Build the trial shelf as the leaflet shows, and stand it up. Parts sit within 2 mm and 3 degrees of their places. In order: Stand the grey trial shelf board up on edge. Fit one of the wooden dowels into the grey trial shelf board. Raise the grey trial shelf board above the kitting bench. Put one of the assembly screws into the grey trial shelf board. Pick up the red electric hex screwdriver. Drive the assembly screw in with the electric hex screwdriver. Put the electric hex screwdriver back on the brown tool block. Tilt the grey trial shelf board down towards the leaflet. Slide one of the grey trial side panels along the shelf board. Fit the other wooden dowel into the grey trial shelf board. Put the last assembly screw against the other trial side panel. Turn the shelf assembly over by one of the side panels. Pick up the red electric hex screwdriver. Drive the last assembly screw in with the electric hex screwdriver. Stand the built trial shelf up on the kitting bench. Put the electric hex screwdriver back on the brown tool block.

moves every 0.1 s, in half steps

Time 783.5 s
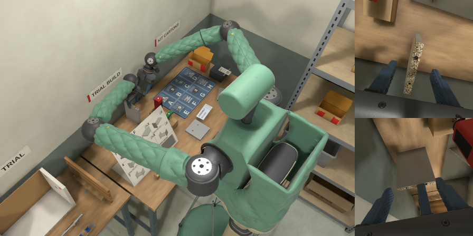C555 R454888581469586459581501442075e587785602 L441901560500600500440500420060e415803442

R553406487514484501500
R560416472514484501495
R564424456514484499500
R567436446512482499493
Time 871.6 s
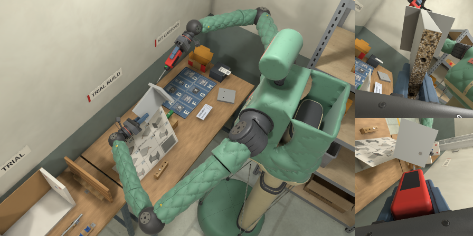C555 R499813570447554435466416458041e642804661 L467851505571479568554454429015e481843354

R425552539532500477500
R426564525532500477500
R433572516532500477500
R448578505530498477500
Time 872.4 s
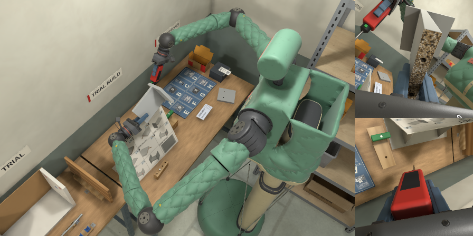C555 R478849573474591469444459428041e603803656 L467851505571479568554454429015e481843354

R506596475530498475500e413512468
R514596473530498477500e421516467
R520594472530498477500e420518463
R522592476530498477500e422520461
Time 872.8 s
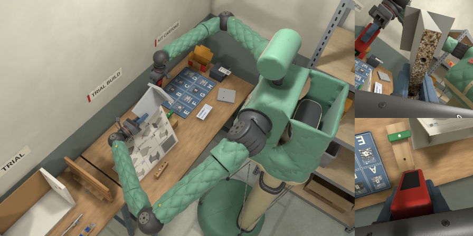C555 R480871567492599490440487421041e587805650 L467851505571479568554454429015e481843354

R519588484526500480500e428524460
R513574491517500486500
R508554497
R504526502
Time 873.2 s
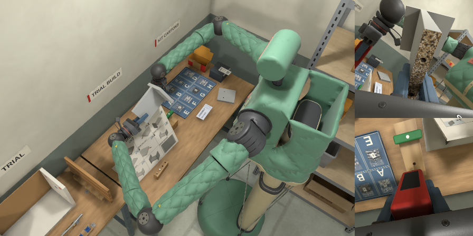C555 R482886566501600500439501420041e579810645 L466851505571479568554454429015e481843354

hold
R504494500
hold
hold
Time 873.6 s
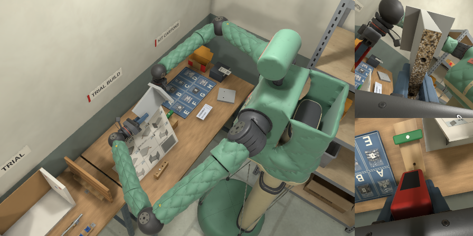C555 R482887566500600500440500420041e579810645 L467851505571479568554454429015e481843354

hold
R500496502
hold
R502494502
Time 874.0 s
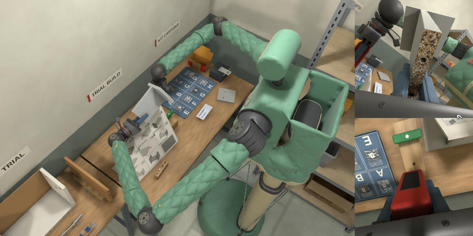C555 R481887566500600500440500420041e579810644 L467851505571479568554454429015e481843354

hold
hold
hold
R502512502
R502528502
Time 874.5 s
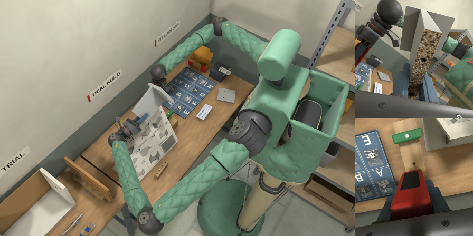C555 R481889566500600500440500420041e579811644 L467851505571479568554454429015e481843354

R504530500
R504520500
R502512502
R504510502
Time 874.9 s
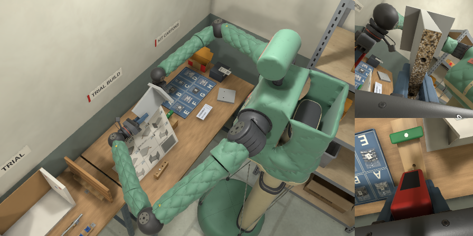C555 R481894566500600500440500420041e579814643 L467851505571479568554454429015e481843354

R504510500
R504508500
R502504500
hold
